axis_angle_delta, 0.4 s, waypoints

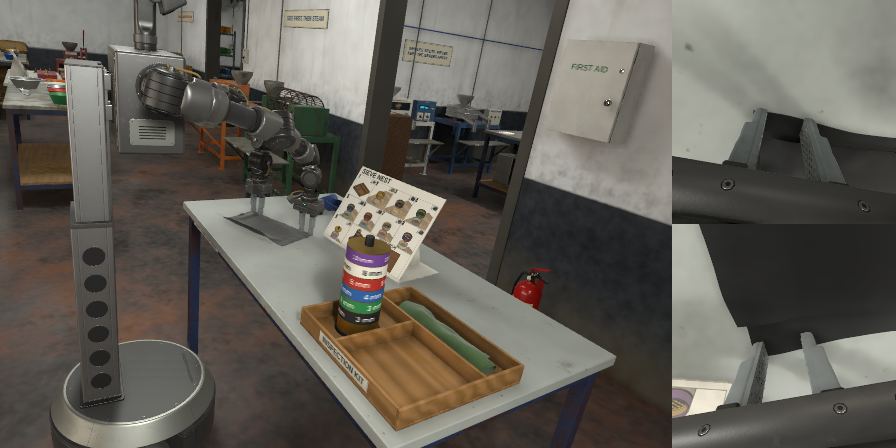R 603 -42 14, 0 0 -100, -46 89 0, 34. L 488 203 14, 0 0 -100, 39 -92 0, 34. Base. Camera -119 -1567 654, 46 82 -34, 89 -45 12

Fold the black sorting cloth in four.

right position: -0.1 0.2 -0.3; rotation: -0.35 0.71 -0.61 0.1; gripper: 2.9
left position: 0.1 -0.2 -0.3; gripper: 2.9
base: 0.0 0.0 0.0
